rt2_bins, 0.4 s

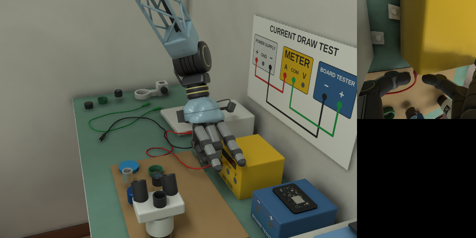R 697 -328 810, -19 -40 -90, -41 -80 44, 22, tips 0 -24 158, 30 125 157, 0 21 160, -30 124 157. Camera 102 -793 1321, 64 62 -45, 69 -72 -1

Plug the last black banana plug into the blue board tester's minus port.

0 122 164 145 144 94 154 219 128 128 128 128 128 128 128 128 128 128 128 128
